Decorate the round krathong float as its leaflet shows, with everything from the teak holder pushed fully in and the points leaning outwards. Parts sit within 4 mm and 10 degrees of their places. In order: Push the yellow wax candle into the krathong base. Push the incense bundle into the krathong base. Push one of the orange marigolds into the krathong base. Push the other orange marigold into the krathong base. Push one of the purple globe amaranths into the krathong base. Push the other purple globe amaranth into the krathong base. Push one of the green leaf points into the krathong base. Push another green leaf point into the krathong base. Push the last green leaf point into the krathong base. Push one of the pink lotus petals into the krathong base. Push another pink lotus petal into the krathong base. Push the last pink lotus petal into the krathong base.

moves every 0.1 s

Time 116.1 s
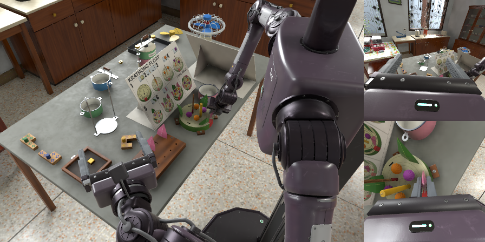C545 R538740511478587545596527495010e579613517 L462606346458507591591499542110e555642276

hold
hold
hold
hold
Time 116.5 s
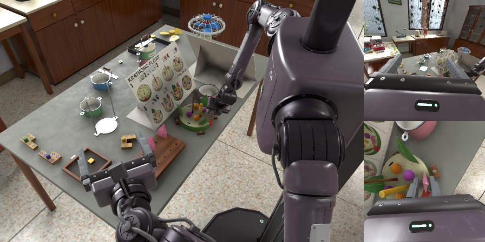C545 R538741511478587545596527495025e579613517 L462606346458507591591499542110e555642276

R502497499
R504489495
R505480490500499500500
R506470484499497498500
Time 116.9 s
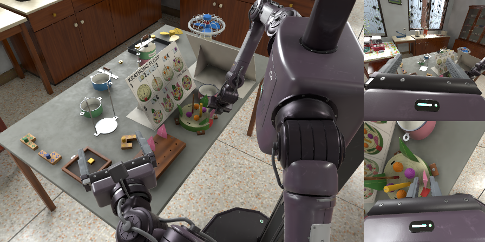C545 R539737509478587545596527495025e581610518 L462606346458507591591499542110e555642276

R505462479497495496500
R495460475495490494500
R483462473493487493500
R472468474492485492500
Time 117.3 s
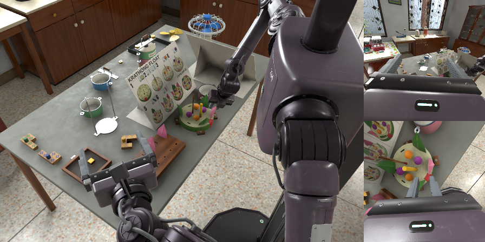C545 R536719498479591535598519507025e588601519 L463606346458507591591499542110e555642276

R463474476492485492500
R458479477492485492500
R456484478492485493500
R454490478491485494500
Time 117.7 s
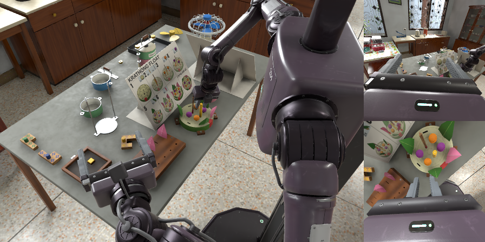C545 R521710489483596521596511526025e578604519 L462606346458507591591499542110e555642276

R454494478491484495500e460509495
R453498479491484496500
R452501479491484496500
R454506479491484497500
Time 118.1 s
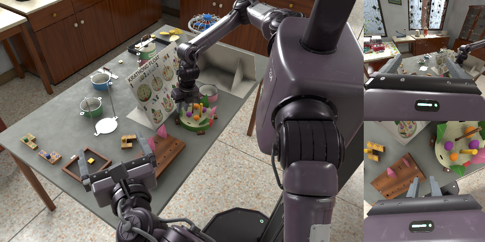C545 R497709479489599502586509550025e560609516 L462606346458507591591499542110e555642276

R454509479491484498500
R456514479491484499500
R457519479490484500500
R461525479490485500500
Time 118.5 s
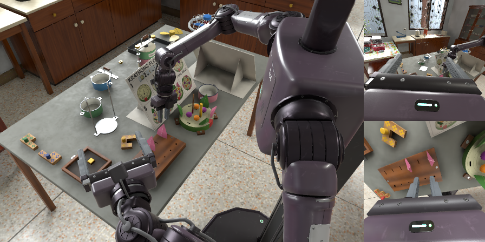C545 R476716469493599485572516568025e543615507 L462606346458507591591499542110e555642276

R467530479490485501500
R476535481490485502500
R485538483491486502500
R493536486495492502500
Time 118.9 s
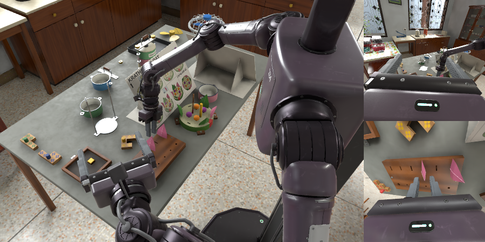C545 R464731460498595468554528579025e529624491 L462606346458507591591499542110e555642276

R499531490
R502524494500500501500
R501516495
R501508498
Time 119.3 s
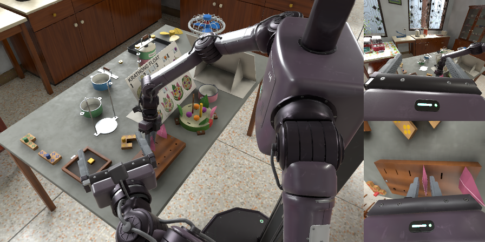C545 R464742456497594467552530580025e526630482 L462606346458507591591499542110e555642276

hold
hold
hold
hold
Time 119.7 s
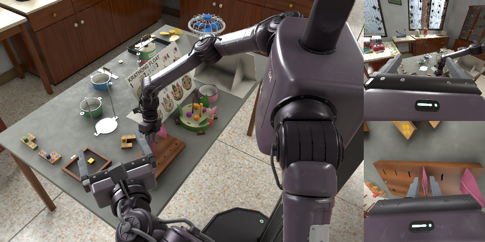C545 R464743456497594467552530580025e526631482 L462606346458507591591499542110e555642276

hold
hold
R502499501
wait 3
R502499500500500500475
hold
hold
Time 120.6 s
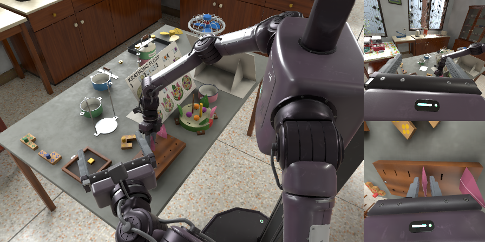C545 R464743456497594467552529580025e526631482 L462606346458507591591499542110e555642276

hold
hold
hold
hold
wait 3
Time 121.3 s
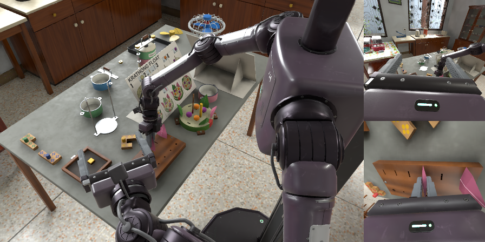C545 R464743456497594467552529580010e526631482 L462606346458507591591499542110e555642276

R501486500
R502475500500501500500
R503476501500508500500
R504483501499515500500
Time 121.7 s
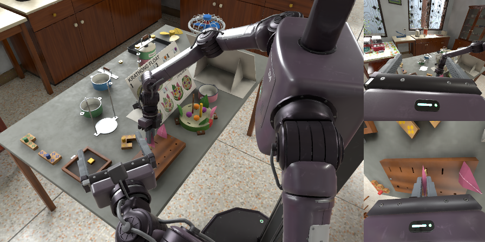C545 R464736456496595468554529579010e529627489 L462606346458507591591499542110e555642276

R507487501499518500500
R509489502500519500500e518497519
R511491503500519500500e518497517
R511492503500519500500
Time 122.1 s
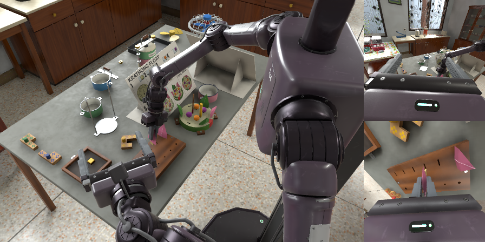C545 R467731457486595470576529558010e538626498 L462606346458507591591499542110e555642276

R512494504500519500500
R512495504500519500500
R513495505500519500500
R513495505500519500500
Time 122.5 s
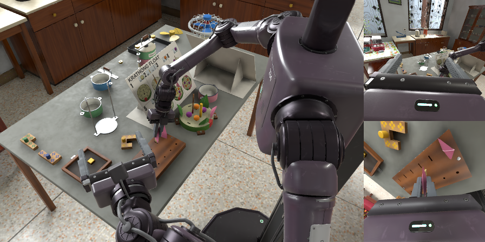C545 R472728459478595476590529533010e547626504 L462606346458507591591499542110e555642276

R513496506500518500500
R513497506500518500500
R512497506500519500500
R513497507500519500500
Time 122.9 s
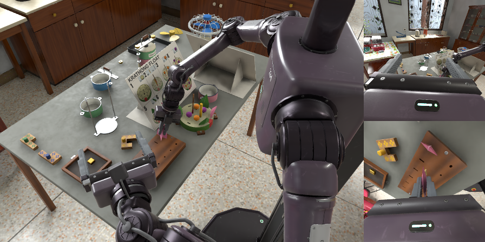C545 R477727461473595482595529509010e554626508 L462606346458507591591499542110e555642276

R512497507500519500500
R512498507500519500500
R512499508500518500500
R512498508500518500500
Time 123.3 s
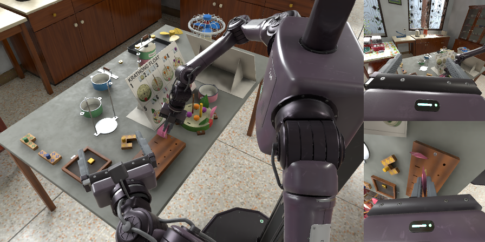C545 R483726465469595492593529478010e560625510 L462606346458507591591499542110e555642276

R512498508500519500500
R513499508500519500500
R512499509500519500500e504498502
R512500509500519500500
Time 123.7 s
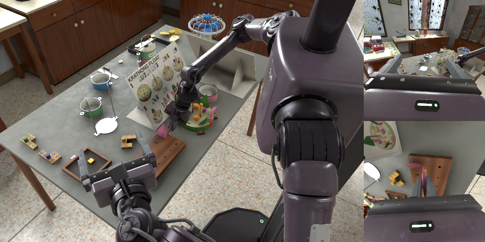C545 R488726468468595501583528451010e564625511 L462606346458507591591499542110e555642276

R511499510500519500500
R511499510500519500500
R511499510500518500500
R511500510500518500500
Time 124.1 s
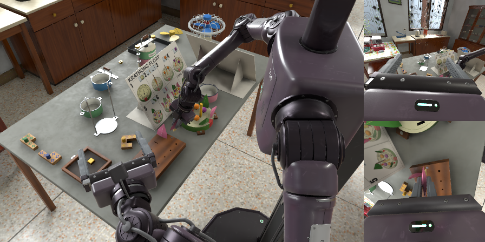C545 R492725473470595510565528430010e566625512 L462606346458507591591499542110e555642276

R511500511500519500500
R511500511500519499500
R510500511500519500500
R510501510500519500500
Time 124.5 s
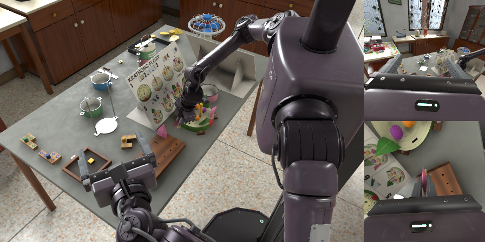C545 R497726478474595518542528414010e567626512 L462606346458507591591499542110e555642276

R509501511500519500500
R510501511500519500500
R509501512500519500500
R509501512500518500500e496501499
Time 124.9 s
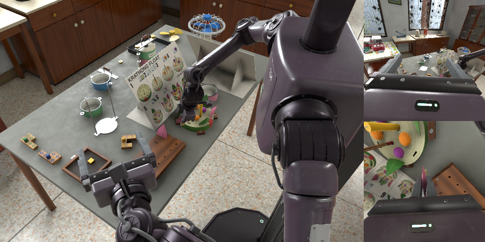C545 R501726482480595525515528405010e568628511 L462606346458507591591499542110e555642276

R509501512500519500500e496502498
R508501512500519500500
R508502512500519500500
R508503512500519500500
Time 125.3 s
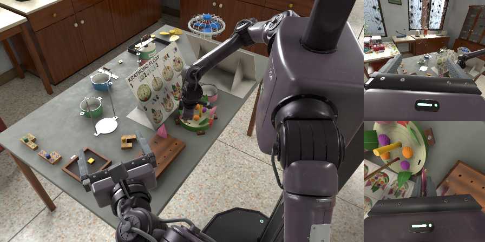C545 R504727488488595529486528405010e567629510 L462606346458507591591499542110e555642276

R508503512500519500500
R506503512500519500500
R506505511500518500500
R506507510500518500500
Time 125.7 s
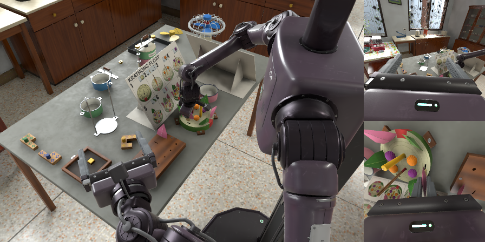C545 R507729493497595531460528413010e567631509 L462606346458507591591499542110e555642276

R504510507500513500500
R502512503500508500500
R501508500
hold
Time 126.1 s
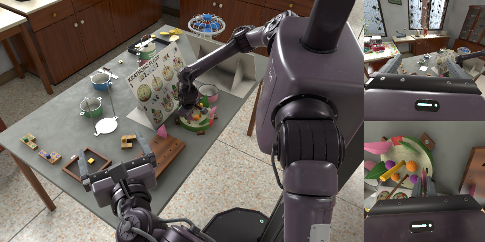C545 R507733495502595531448528419010e565634507 L462606346458507591591499542110e555642276

hold
hold
hold
R501501501
R501503501
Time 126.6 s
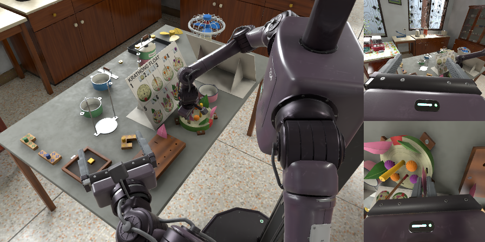C545 R507734495502595531448528419010e566634507 L462606346458507591591499542110e555642276

R501505500
R501506499
R501508500
R501510500
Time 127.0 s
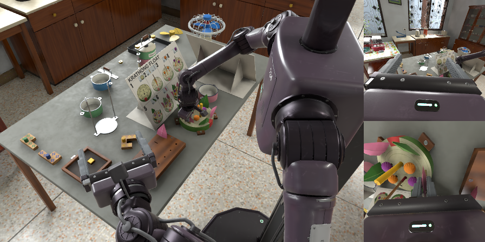C545 R507737495502595531448528419010e565635506 L462606346458507591591499542110e555642276

R501510500
R501509500
R501506500
hold
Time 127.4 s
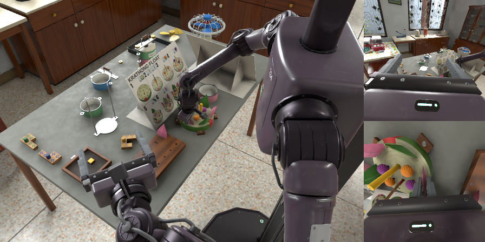C545 R507740495502595532448528419010e565636505 L462606346458507591591499542110e555642276

hold
hold
R501501500499501500514
hold
hold
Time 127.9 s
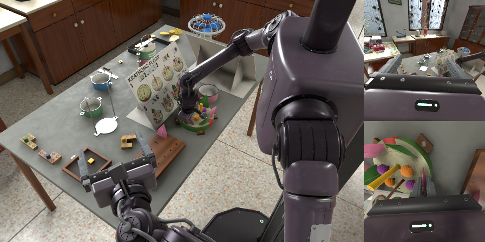C545 R507740495502595531447528420010e565637505 L462606346458507591591499542110e555642276

R501501500
hold
hold
R501497499
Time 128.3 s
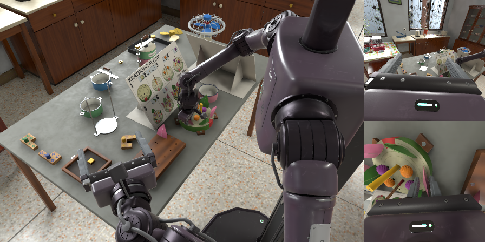C545 R507741495502595531447527420024e565637505 L462606346458507591591499542110e555642276

R501489497
R500480494500500501500
R499470490499500503500e501489508
R497465487496500505500
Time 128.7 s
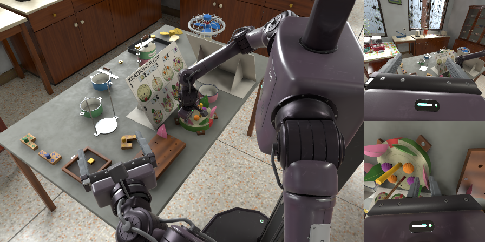C545 R507733492500595530447525419024e566634507 L462606346458507591591499542110e555642276

R489470485492500508500
R481480483489500511500
R473492482488500513500
R466502482488500514500
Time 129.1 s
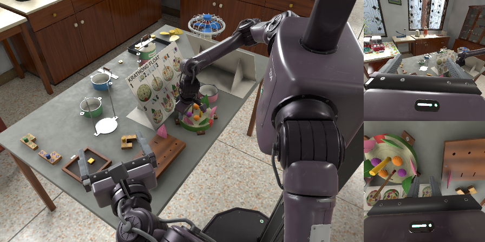C545 R499723485485598516444505417024e570629511 L462606346458507591591499542110e555642276

R465509484488500514500
R465514485488500514500
R469520488488500513500
R474523491490500512500
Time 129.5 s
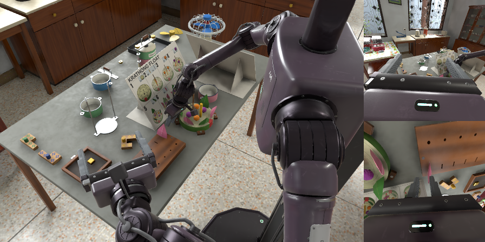C545 R483730478466594499446479419024e571632509 L462606346458507591591499542110e555642276

R481526495494500508500
R487526498
R491522498
R494516499
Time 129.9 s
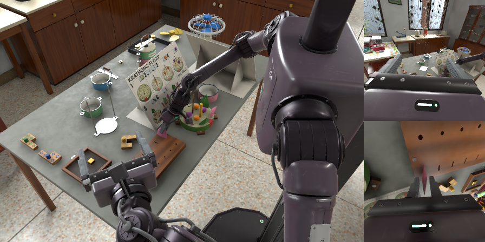C545 R477740477460591494447471420024e567639504 L462606346458507591591499542110e555642276

R497508500
R500502500
hold
hold
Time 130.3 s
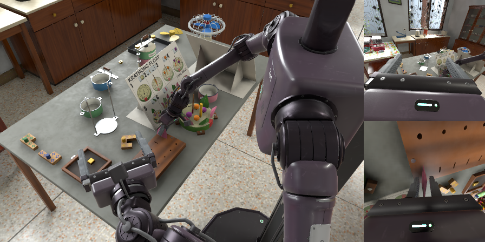C545 R475743477459591494447471420024e566641502 L462606346458507591591499542110e555642276

R501499500500500500476
hold
hold
hold
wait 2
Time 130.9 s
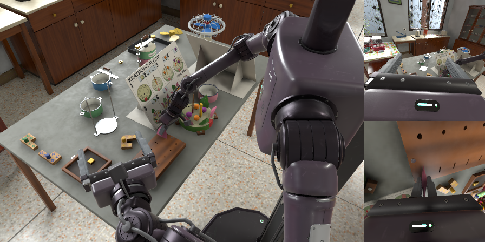C545 R475743476459591494447471420011e566641502 L462606346458507591591499542110e555642276

hold
hold
R501488500e499492506
R501476502500499500500
R502467508500493500500
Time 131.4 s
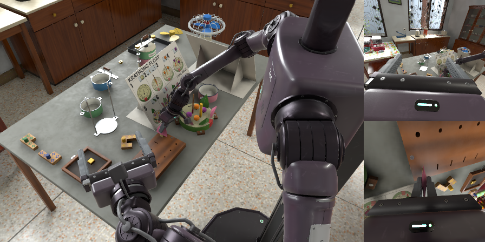C545 R475738477459591493448471420011e567637505 L462606346458507591591499542110e555642276

R503463516500487500500
R505463526500484500500
R508467534500484500500
R512471539500484500500
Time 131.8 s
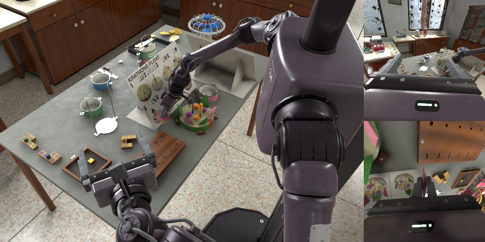C545 R477722488461591485467471410010e571626512 L462606346458507591591499542110e555642276

R516475540500483499500
R519480541500483499500
R523485542500484500500
R527491541500484500500
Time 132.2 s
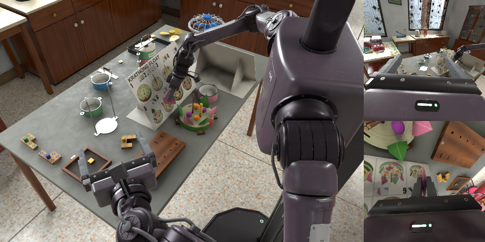C545 R485713506467591476491472405010e576616516 L462606346458507591591499542110e555642276

R531497539500484500500
R534506536501484500500
R534513532501484500500
R531522525501484500500
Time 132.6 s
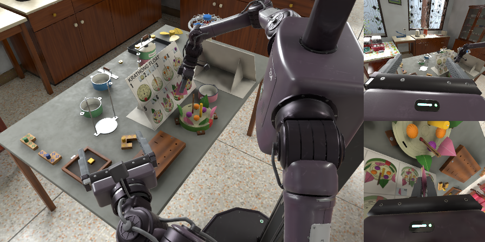C545 R500715522474591469515472405010e578613517 L462606346458507591591499542110e555642276

R527528518501483500500
R519531511501483500500
R512529505501485500500
R505523501501489500500
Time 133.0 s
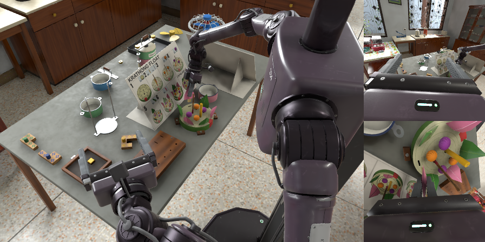C545 R508729528482591464538472412010e569621514 L462606346458507591591499542110e555642276

R502517500501493500500
R502509499
hold
R501498500500500500500
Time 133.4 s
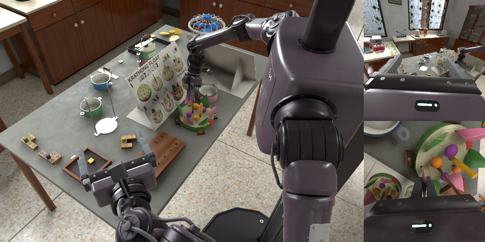C545 R509734528484592463543473414010e564624512 L462606346458507591591499542110e555642276

hold
R500499499
hold
R501501498
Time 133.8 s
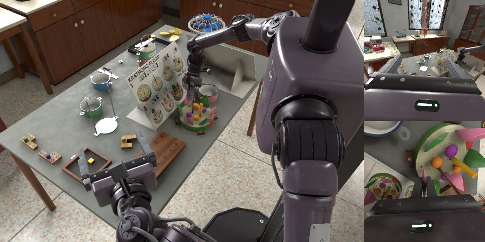C545 R509734528484592463543473414010e563625511 L462606346458507591591499542110e555642276

R501502499
R501504499
R501505499
R501508499
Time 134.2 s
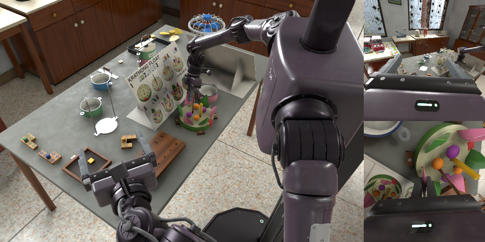C545 R509735528484592463543473414010e562626510 L462606346458507591591499542110e555642276

R501509499
R501510499
R501510499
R501505499
